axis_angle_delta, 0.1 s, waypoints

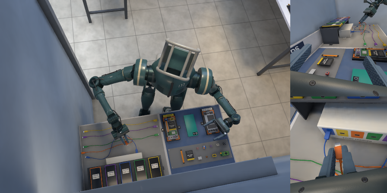R 490 -245 959, 56 47 -68, 64 -77 -1, 15. L 349 320 1000, 55 -83 -7, -80 -50 -35, 110. Base. Camera 690 -162 2515, -33 0 -94, -13 99 5

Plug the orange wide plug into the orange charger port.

right position: 2.0 -1.8 -3.4; rotation: 0.01 0.01 -1.00 13.4; gripper: 0.0
left position: 0.0 0.0 0.0
base: 0.0 0.0 0.0
